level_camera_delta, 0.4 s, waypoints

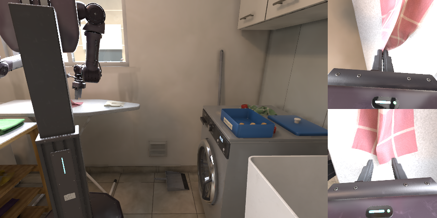R -650 308 1285, -21 98 0, 0 0 100, 42. L -849 226 1313, -15 93 35, -9 34 -94, 2. Base. Camera 407, 0 30 95, 100 0 0

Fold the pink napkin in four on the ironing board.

R498517500500500489500 L500500500500500500502 B500500500
